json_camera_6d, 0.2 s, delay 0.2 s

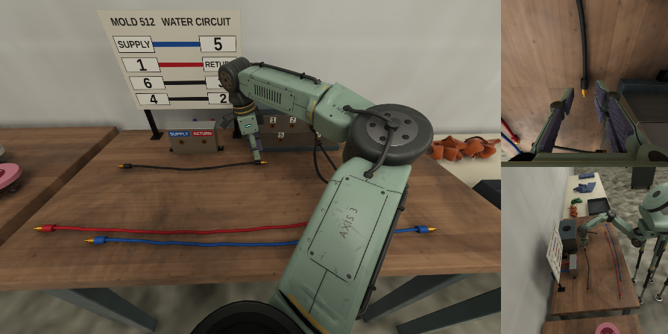R 19 -55 618, 23 73 64, -6 -65 76, 36. Base. Head -2 40. Camera 417, 0 -77 -64
{"arm": {"position": [0.019, -0.055, 0.618], "rotation": [-0.972, 0.210, 0.104, -0.057, -0.645, 0.762], "gripper": 0.036}, "base": [0.000, 0.000, 0.000], "head": [-0.036, 0.700]}

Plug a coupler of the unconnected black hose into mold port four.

{"arm": {"position": [0.018, -0.026, 0.643], "rotation": [-0.974, 0.209, 0.092, -0.066, -0.645, 0.761], "gripper": 0.036}, "base": [0.000, 0.000, 0.000], "head": [-0.036, 0.699]}
